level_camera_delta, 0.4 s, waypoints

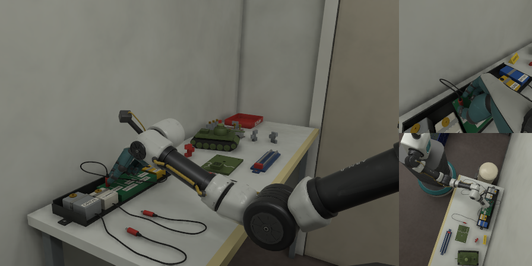R -228 353 781, -63 76 -14, -19 3 98, 11, tips 15 28 124, 16 66 125, 6 43 74, -10 40 65, -21 39 59. Base. Camera 406, 1 27 96, 100 -3 0

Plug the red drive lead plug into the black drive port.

R537468480522481497501t500500500i500499500m500500500r500500500l500500499
